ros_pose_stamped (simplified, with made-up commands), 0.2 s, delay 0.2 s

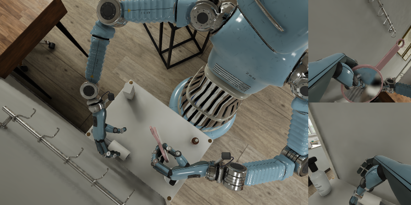R 530 -204 920, -32 67 -67, 93 37 -7, 84, tips 16 39 127, 25 140 127, 6 140 127, -11 140 122, -27 143 106. L 463 -46 1105, -39 -86 -34, -90 44 -5, 3, tips 16 -77 126, 24 -98 127, 7 -96 127, -11 -95 122, -27 -97 106. Camera 518 -40 1994, -18 -14 -97, -61 80 0
right_pose: {position: {x: 0.5301, y: -0.2036, z: 0.9204}, orientation: {x: -0.525, y: -0.747, z: -0.203, w: 0.354}}
right_gripper: {position: 0.0840}
right_thumb: {thumb_x: 0.0158, thumb_y: 0.0391, thumb_z: 0.1272}
right_index: {index_x: 0.0247, index_y: 0.1396, index_z: 0.1271}
right_middle: {middle_x: 0.0061, middle_y: 0.1396, middle_z: 0.1273}
right_ring: {ring_x: -0.0113, ring_y: 0.1402, ring_z: 0.1225}
right_little: {little_x: -0.0274, little_y: 0.1428, little_z: 0.1063}
left_pose: {position: {x: 0.4627, y: -0.0459, z: 1.1051}, orientation: {x: 0.421, y: -0.701, z: 0.324, w: 0.476}}
left_gripper: {position: 0.0034}
left_thumb: {thumb_x: 0.0160, thumb_y: -0.0771, thumb_z: 0.1257}
left_index: {index_x: 0.0236, index_y: -0.0976, index_z: 0.1268}
left_middle: {middle_x: 0.0069, middle_y: -0.0963, middle_z: 0.1268}
left_ring: {ring_x: -0.0111, ring_y: -0.0949, ring_z: 0.1223}
left_little: {little_x: -0.0271, little_y: -0.0965, little_z: 0.1058}

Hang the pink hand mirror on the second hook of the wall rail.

right_pose: {position: {x: 0.5510, y: -0.2135, z: 0.8848}, orientation: {x: -0.623, y: -0.720, z: -0.183, w: 0.246}}
right_gripper: {position: 0.0843}
right_thumb: {thumb_x: 0.0159, thumb_y: 0.0383, thumb_z: 0.1269}
right_index: {index_x: 0.0246, index_y: 0.1400, index_z: 0.1277}
right_middle: {middle_x: 0.0061, middle_y: 0.1398, middle_z: 0.1273}
right_ring: {ring_x: -0.0113, ring_y: 0.1404, ring_z: 0.1225}
right_little: {little_x: -0.0273, little_y: 0.1428, little_z: 0.1063}
left_pose: {position: {x: 0.4753, y: -0.0176, z: 1.1654}, orientation: {x: 0.521, y: -0.633, z: 0.285, w: 0.496}}
left_gripper: {position: 0.0000}
left_thumb: {thumb_x: 0.0183, thumb_y: -0.0976, thumb_z: 0.1160}
left_index: {index_x: 0.0220, index_y: -0.0843, index_z: 0.1228}
left_middle: {middle_x: 0.0064, middle_y: -0.0908, middle_z: 0.1247}
left_ring: {ring_x: -0.0110, ring_y: -0.0922, ring_z: 0.1216}
left_little: {little_x: -0.0272, little_y: -0.0970, little_z: 0.1058}
